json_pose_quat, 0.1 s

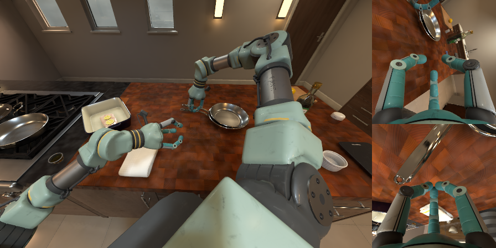R 505 -499 122, 11 15 -98, -85 53 -1, 2, tips 0 -11 147, 10 6 147, -4 2 147. L 368 -275 201, -10 -92 -38, -4 -37 93, 36, tips 0 26 147, 22 -13 146, -23 -13 146. Camera 87 -60 571, 54 -50 -68, -68 -73 0
{"right": {"position": [0.505, -0.499, 0.122], "rotation": [0.084, -0.485, 0.870, 0.038], "gripper": 0.002, "thumb": [0.000, -0.011, 0.147], "index": [0.010, 0.006, 0.147], "middle": [-0.004, 0.002, 0.147]}, "left": {"position": [0.368, -0.275, 0.201], "rotation": [0.558, 0.828, -0.043, -0.029], "gripper": 0.036, "thumb": [0.000, 0.026, 0.147], "index": [0.022, -0.013, 0.146], "middle": [-0.023, -0.013, 0.146]}}

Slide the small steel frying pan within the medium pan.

{"right": {"position": [0.506, -0.499, 0.123], "rotation": [0.079, -0.481, 0.872, 0.038], "gripper": 0.011, "thumb": [0.000, -0.019, 0.147], "index": [0.017, 0.010, 0.147], "middle": [-0.016, 0.009, 0.147]}, "left": {"index": [0.022, -0.014, 0.146], "middle": [-0.022, -0.014, 0.146]}}
